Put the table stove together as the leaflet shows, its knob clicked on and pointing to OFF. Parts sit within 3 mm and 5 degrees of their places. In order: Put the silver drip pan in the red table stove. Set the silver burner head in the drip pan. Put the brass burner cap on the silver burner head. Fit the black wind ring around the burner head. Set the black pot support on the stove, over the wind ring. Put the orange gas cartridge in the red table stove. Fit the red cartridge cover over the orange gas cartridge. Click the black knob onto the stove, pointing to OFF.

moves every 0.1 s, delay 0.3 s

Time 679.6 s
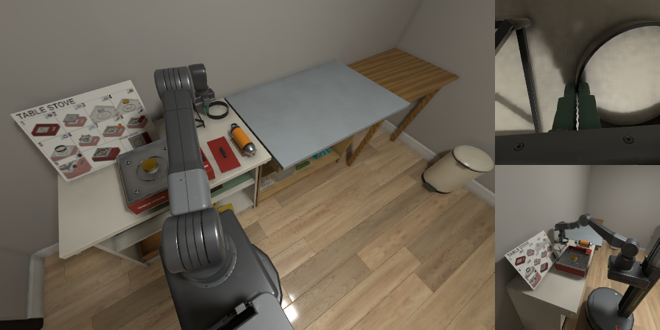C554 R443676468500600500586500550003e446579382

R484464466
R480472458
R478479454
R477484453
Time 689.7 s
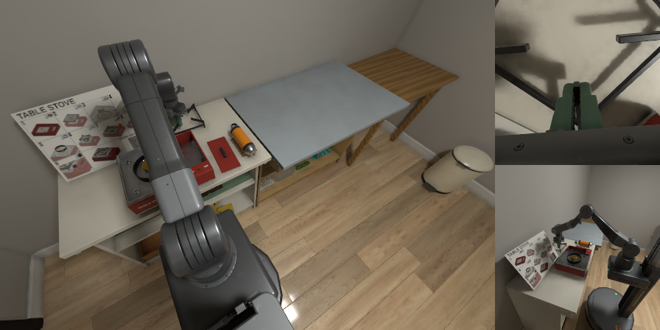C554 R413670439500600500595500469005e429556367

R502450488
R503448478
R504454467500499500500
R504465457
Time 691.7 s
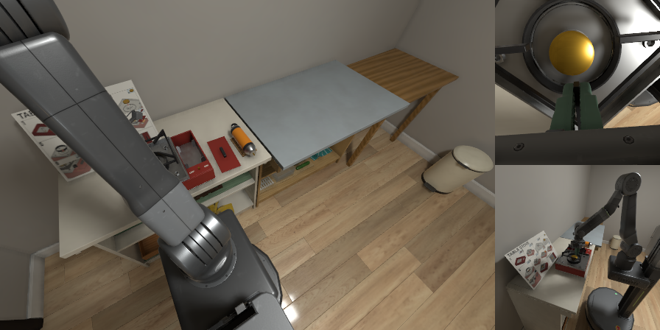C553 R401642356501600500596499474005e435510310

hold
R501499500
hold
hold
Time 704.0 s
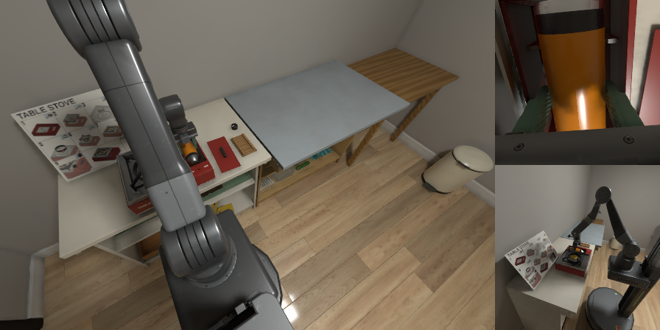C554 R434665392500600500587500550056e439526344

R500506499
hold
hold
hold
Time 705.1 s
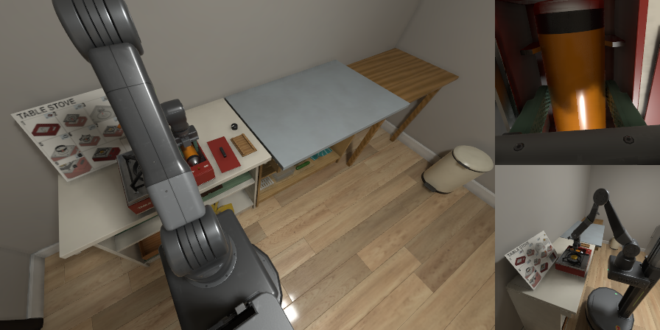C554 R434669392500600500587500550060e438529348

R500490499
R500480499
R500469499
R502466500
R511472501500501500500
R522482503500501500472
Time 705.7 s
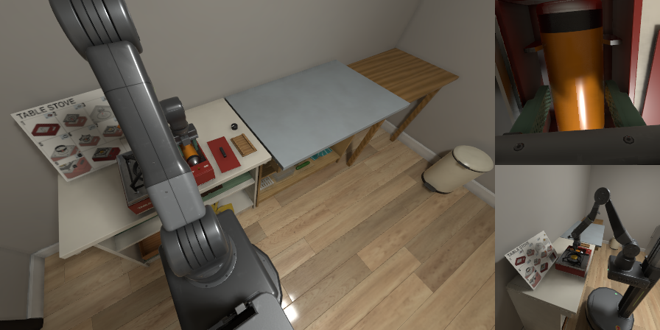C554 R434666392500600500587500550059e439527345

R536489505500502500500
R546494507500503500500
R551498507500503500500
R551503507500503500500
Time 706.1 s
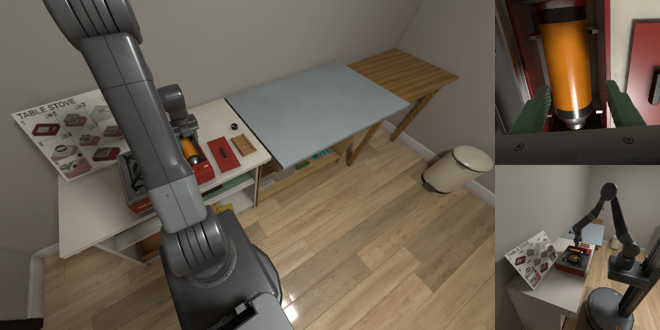C554 R437655393500600500587500549059e445520339

R545514506
R538525505500502499500
R525531503
R513530501
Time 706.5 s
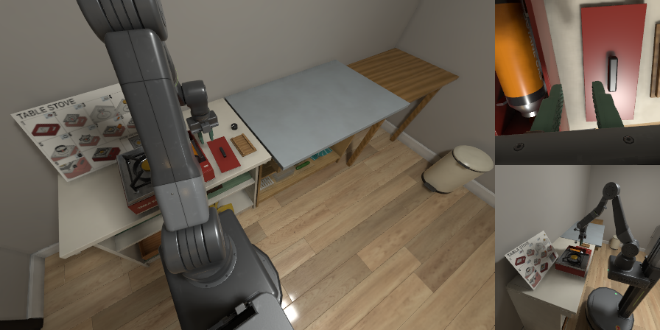C554 R458653396499600500589501545031e455520342

R505523500
R501514499
R500506499
hold
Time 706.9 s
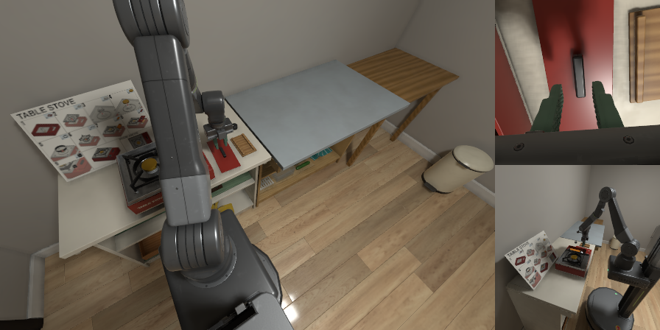C554 R470665398500600500590500544031e460527352

hold
hold
hold
R500507498
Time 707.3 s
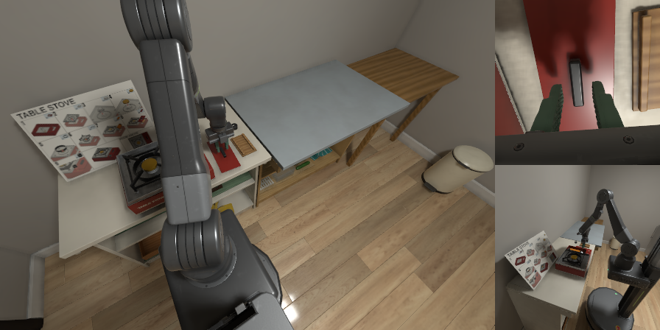C554 R470670398500600500590500544031e460530355

R500514498
R500515499
R500511499
R500505499
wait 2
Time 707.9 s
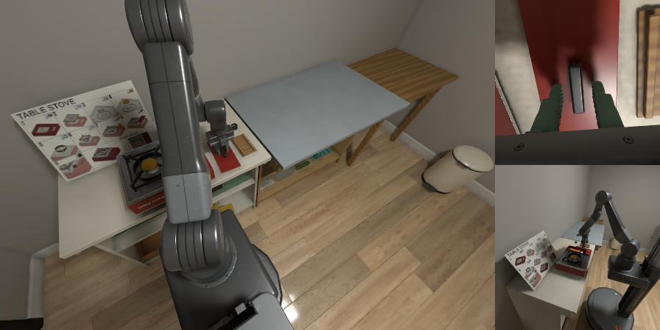C554 R471674398500600500590500544031e460533358

R499500499500500500469
hold
R500499499
hold
hold
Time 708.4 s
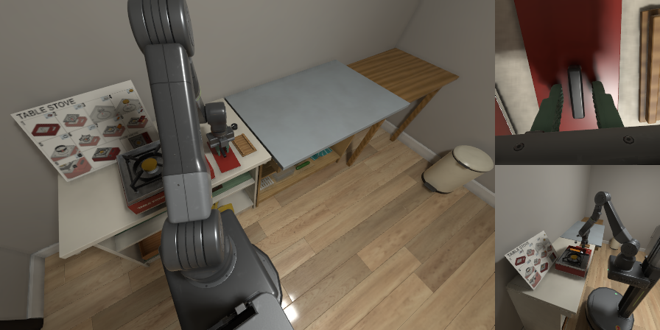C554 R470676398500600500590500544031e459534359

hold
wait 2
R500489499
R499478499
R497464498
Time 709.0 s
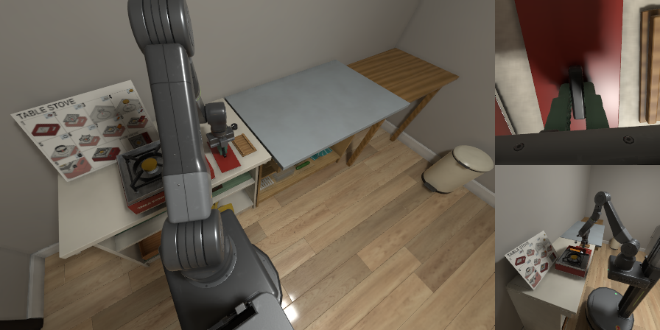C554 R471676398500600500590500544013e459534359

R494455497
R485452495500499500500
R475457493
R464469491500498500500
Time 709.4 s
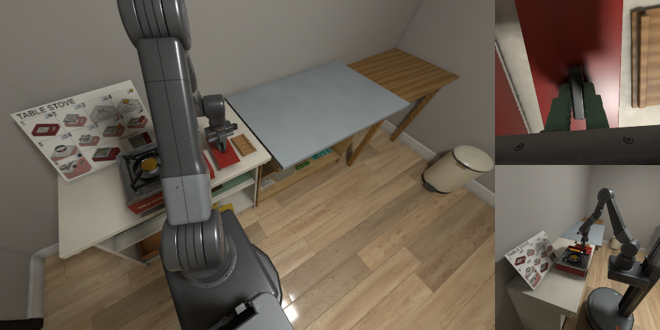C554 R470665398500600500590500544013e460528353

R456482490500497500500
R451493489500497500500
R452500489500497500500
R458505490
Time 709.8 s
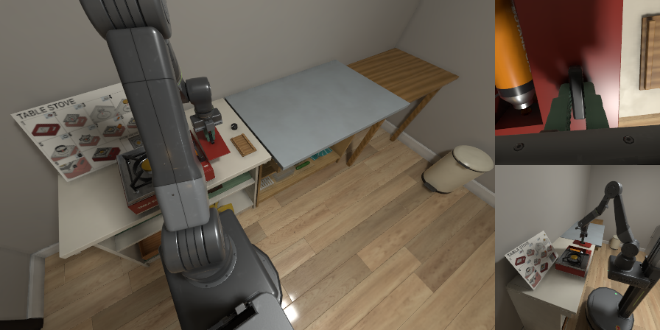C554 R460650396500600500589500545013e456518339

R467508492500498501500
R480509495
R490509497
R497506498
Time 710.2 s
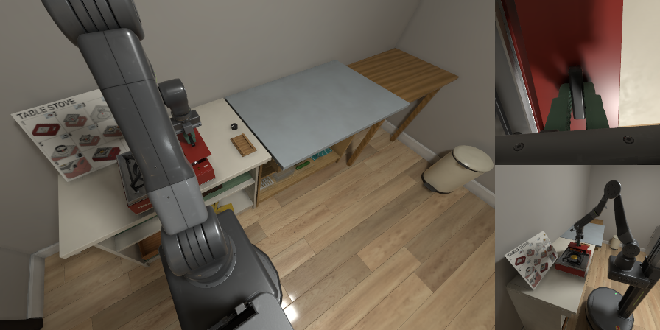C554 R441650392501600500587499549013e447517335

hold
hold
hold
R500504499
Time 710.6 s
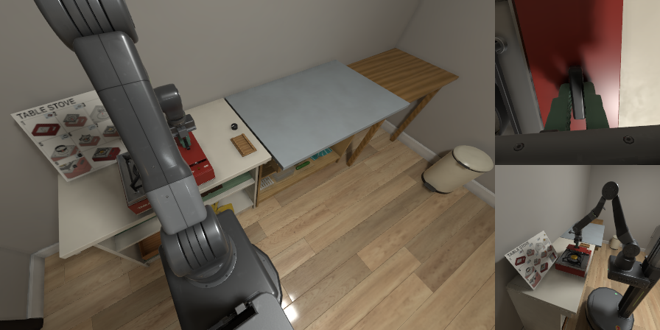C554 R435653390500600500587500550013e443519336

R500509499
R500510500
R501507499
R501503499
hold
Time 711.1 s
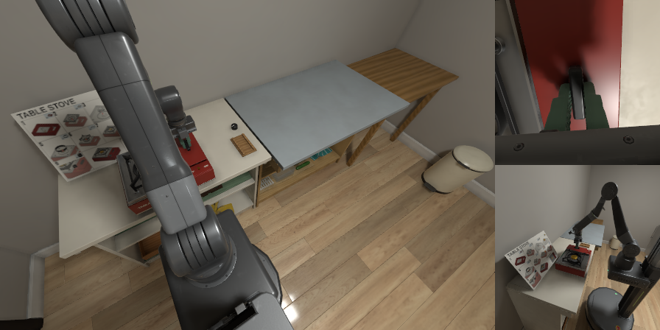C554 R435655390500600500587500550013e442520338

hold
R501500499
R501499499
hold
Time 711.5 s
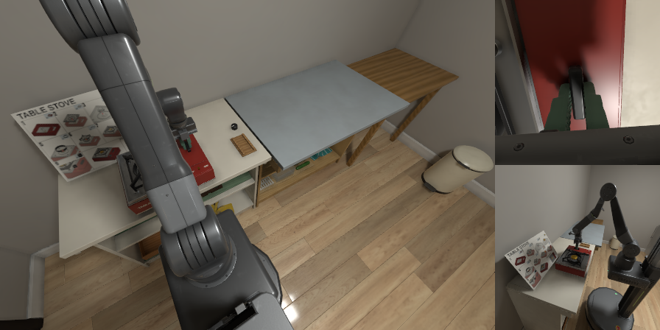C554 R435657391499600499587501550013e442521339

R501499500
R501501500501500500500
R501502499
hold
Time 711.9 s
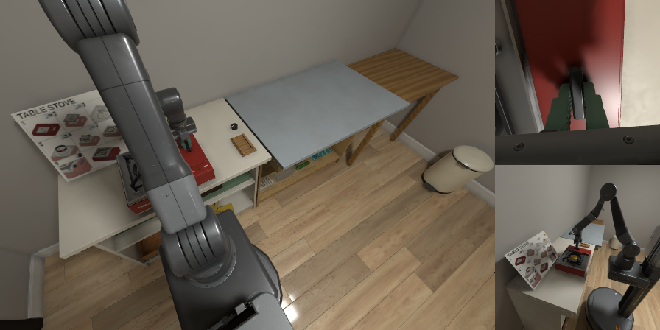C554 R435657391500600500587500550013e442521339

hold
R500499499500500500500
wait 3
R501499499500500500512
hold
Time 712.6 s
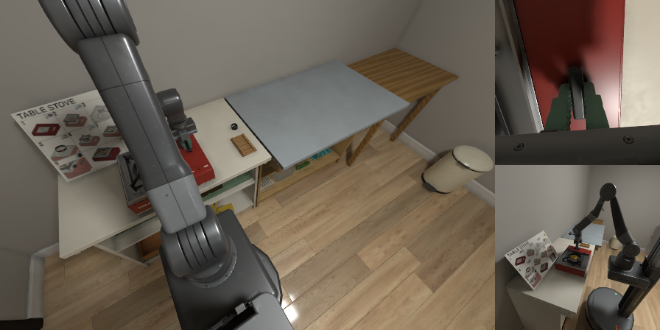C554 R435657390500600500587500550013e442521339

hold
hold
hold
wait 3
R500490499
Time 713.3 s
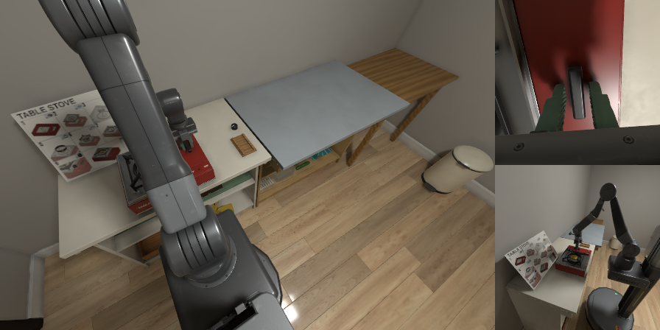C554 R435657390500600500587500550025e442521339

R501481501
R507480508501499500500
R516487516500498500525
R526496527500497500500
R533504535500496500500
R536509539500495500500
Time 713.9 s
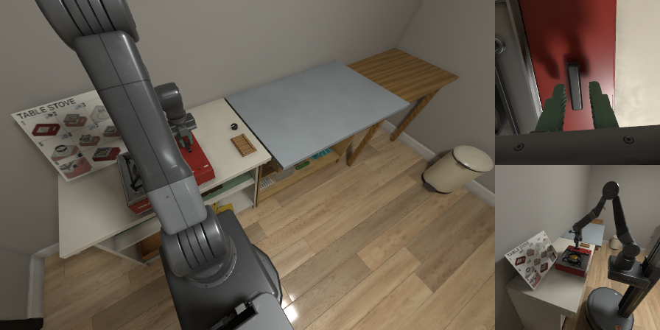C554 R435652391500600501587500550025e444519336

R536511539500495500500
R535512539500495500500
R535513538500496500500
R535514538501496500500
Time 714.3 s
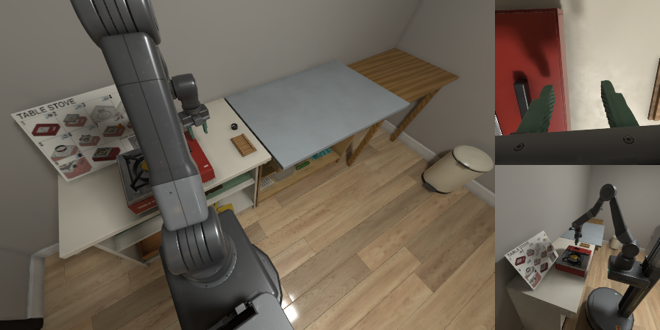C554 R449652406500600500583500555050e450523345

R535514538501496500500
R535515538501495499500
R534516536500495499500
R529517531500496500500
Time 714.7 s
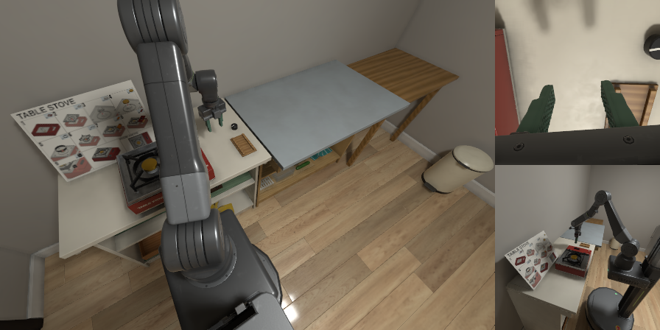C554 R462657421499600500580501560050e458533358

R523516525501498500500
R514514515501499500500
R507511507501499500500
R503506502
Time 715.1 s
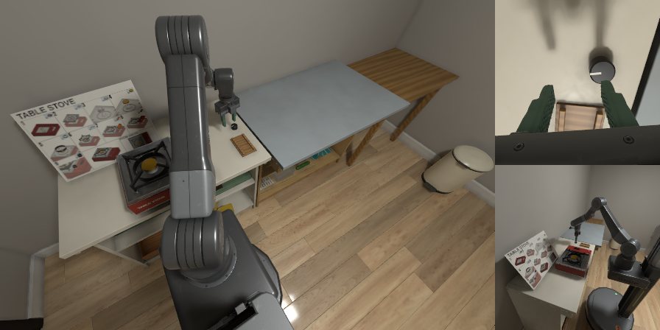C554 R477664437500600499576501566050e465546369

hold
hold
hold
hold
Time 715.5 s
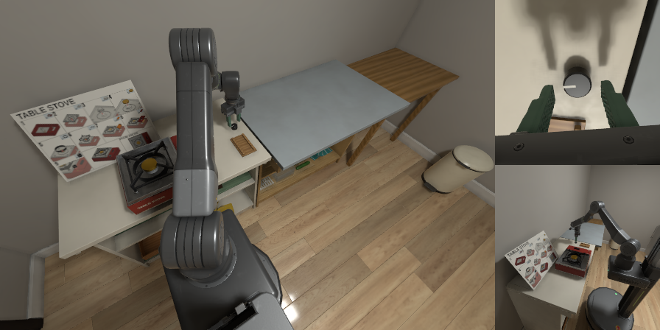C554 R482671443499600500574500567050e468552373

R499498499
hold
R499498499
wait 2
R499507499
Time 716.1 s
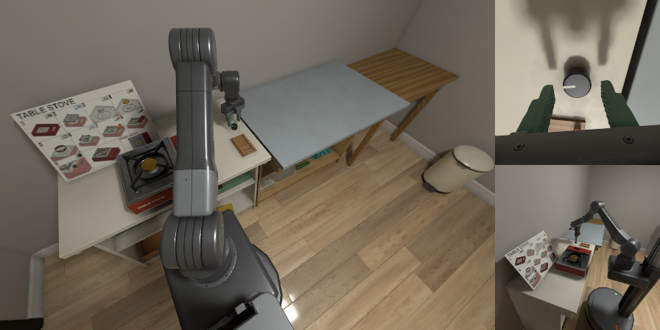C554 R482670443499600500574500567050e468552373

R499515499
R499516499
R500511499
R500505499
hold
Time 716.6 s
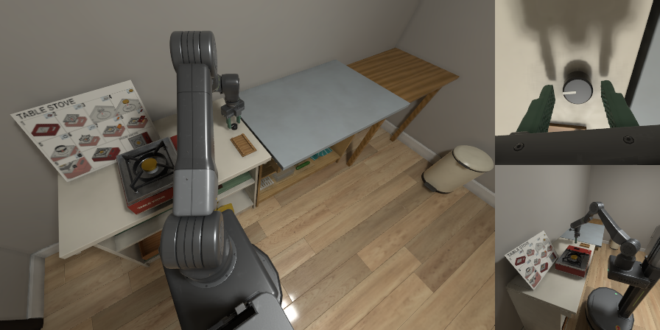C554 R482674443499600500574500567050e468554374

hold
R500499499500500499460
R500499499500500499460
R499499498500500500460
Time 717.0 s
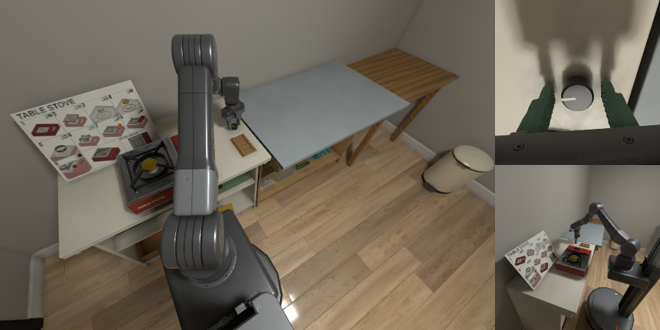C554 R482677443499600500574500567050e468556375

hold
R500499499
R500499499500500500467
hold
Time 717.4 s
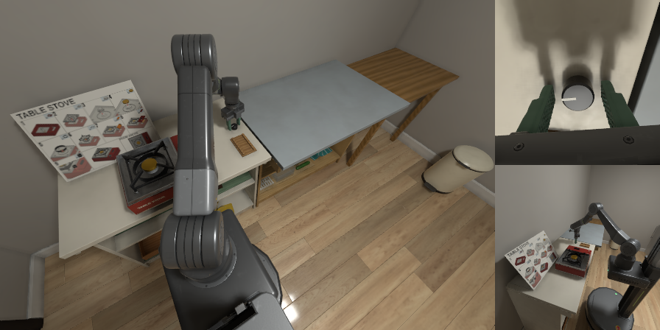C554 R482677443500600500574500567050e467556375

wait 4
R500490499
R499480497
R494474486500501500500
R489474472500502500500
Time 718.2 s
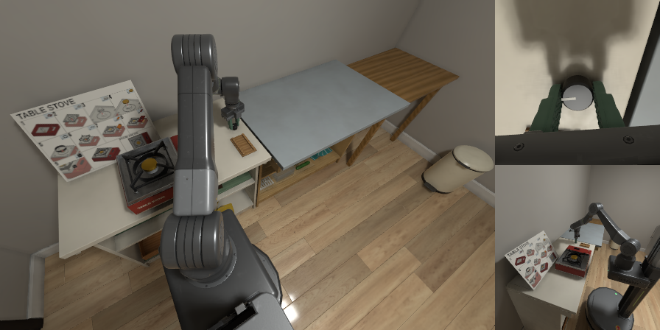C554 R482677443500600500574500567033e467556375

R485476460500503500500
R482479454500503500500
R480482450500504500500
R480483449499504500500
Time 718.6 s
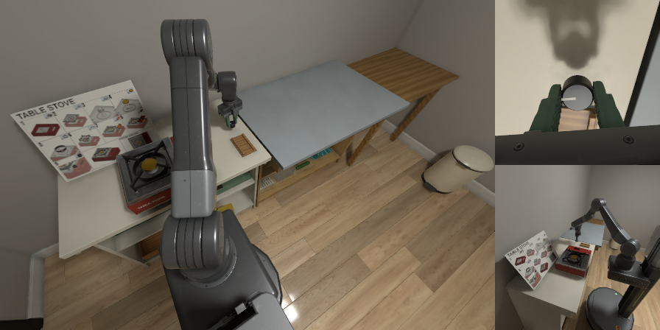C554 R480668437500600500575500566033e466546369

R480484449499504500500
R480485449500503500500
R480486448500503500500
R480486448499504500500
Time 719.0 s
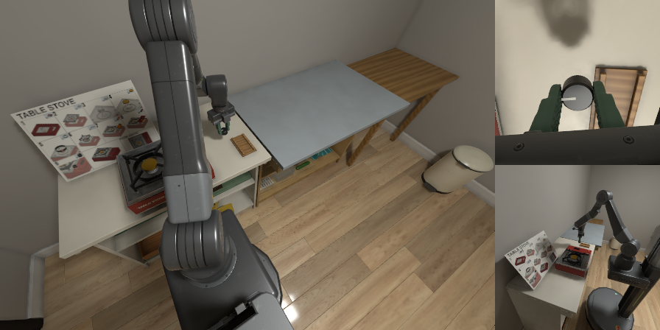C554 R471659415500600500579500561033e462531357

R480486449499504500500
R480487449500504501500
R480489448500504501500
R481492449499504500500
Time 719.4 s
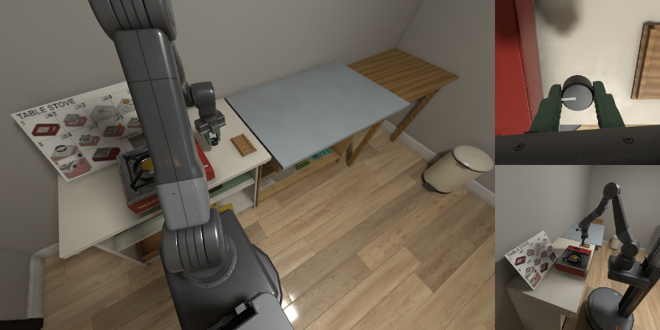C554 R463654396500600500582499557033e458520342

R482497455499503500500
R485502463500502500500
R491507476
R496509487500501501500
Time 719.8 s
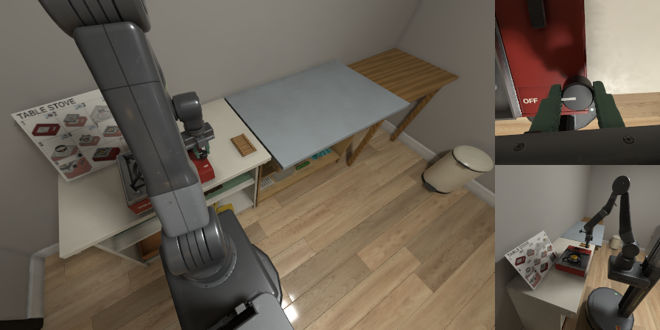C554 R454649372500600500586500552033e454511327

R498506495
hold
hold
hold
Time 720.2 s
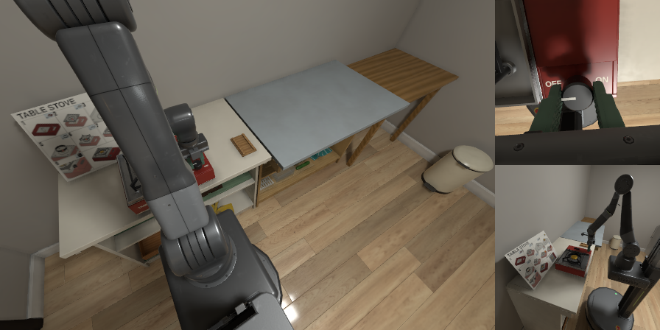C554 R450652363500600500587500550033e451510322

hold
R501500500
R501501501
hold
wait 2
